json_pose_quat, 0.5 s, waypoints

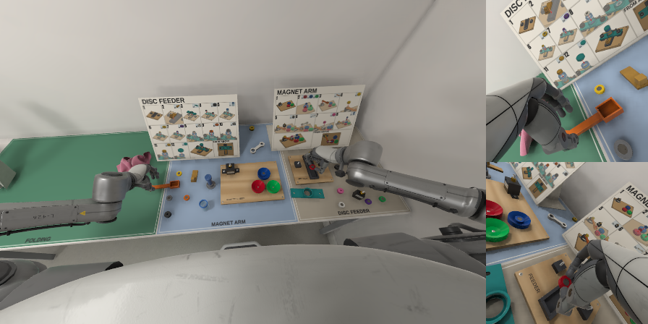R 473 -354 67, -1 -1 -100, 87 50 -1, 10, tips 17 33 122, 18 70 123, 7 48 68, -11 47 61. L 465 354 52, 0 0 -100, -100 -7 0, 39, tips 14 -23 134, 26 -78 135, 7 -79 135, -11 -43 72. Base. Head -5 57. Camera 123 -6 694, 54 -5 -84, -9 -100 0
{"right": {"position": [0.473, -0.354, 0.067], "rotation": [0.001, -0.501, -0.865, 0.004], "gripper": 0.010, "thumb": [0.017, 0.033, 0.122], "index": [0.018, 0.070, 0.123], "middle": [0.007, 0.048, 0.068], "ring": [-0.011, 0.047, 0.061]}, "left": {"position": [0.465, 0.354, 0.052], "rotation": [0.001, -0.730, 0.683, 0.001], "gripper": 0.039, "thumb": [0.014, -0.023, 0.134], "index": [0.026, -0.078, 0.135], "middle": [0.007, -0.079, 0.135], "ring": [-0.011, -0.043, 0.072]}, "base": [0.000, 0.000, 0.000], "head": [-0.087, 0.994]}

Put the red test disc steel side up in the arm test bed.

{"right": {"position": [0.455, -0.231, 0.066], "rotation": [0.000, -0.500, -0.866, 0.003], "gripper": 0.000, "thumb": [0.017, 0.038, 0.120], "index": [0.018, 0.064, 0.121]}, "left": {"position": [0.465, 0.355, 0.052], "thumb": [0.014, -0.023, 0.135], "index": [0.026, -0.079, 0.135], "ring": [-0.011, -0.044, 0.071]}}
